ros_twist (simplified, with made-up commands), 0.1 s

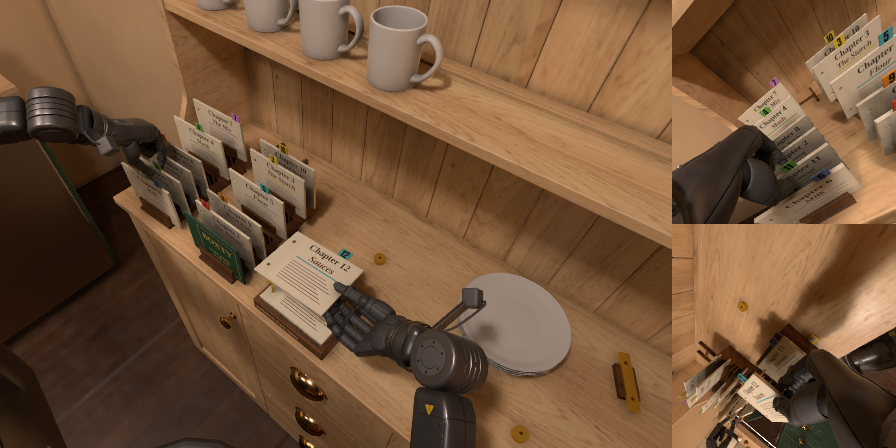R 479 -47 138, -10 100 2, 13 4 -99, 0, tips 16 38 124, 22 54 126, 4 53 126, -12 51 121, -28 50 109. L 391 433 127, 9 2 -100, -98 -20 -9, 3, tips 15 -34 124, 16 -59 126, 6 -44 74, -10 -40 66, -21 -39 59. Base. Camera 219 -300 726, 45 47 -76, 75 -66 3

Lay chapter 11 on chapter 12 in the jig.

right_twist: {linear: {x: 0.003, y: 0.006, z: -0.043}, angular: {x: 0.00, y: 0.00, z: 0.00}}
right_gripper: {position: 0.000}
right_thumb: {thumb_x: 0.000, thumb_y: 0.000, thumb_z: 0.000}
right_index: {index_x: 0.000, index_y: 0.000, index_z: 0.000}
right_middle: {middle_x: 0.000, middle_y: 0.000, middle_z: 0.000}
right_ring: {ring_x: 0.000, ring_y: 0.000, ring_z: 0.000}
right_little: {little_x: 0.000, little_y: 0.000, little_z: 0.000}
left_twist: {linear: {x: 0.000, y: 0.000, z: 0.000}, angular: {x: 0.00, y: 0.00, z: 0.00}}
left_gripper: {position: 0.000}
left_thumb: {thumb_x: 0.000, thumb_y: 0.000, thumb_z: 0.000}
left_index: {index_x: 0.010, index_y: 0.033, index_z: 0.001}
left_middle: {middle_x: 0.000, middle_y: 0.000, middle_z: 0.000}
left_ring: {ring_x: 0.000, ring_y: 0.000, ring_z: 0.000}
left_little: {little_x: 0.000, little_y: 0.000, little_z: 0.000}
cmd_vel: {linear: {x: 0.000, y: 0.000}, angular: {z: 0.00}}
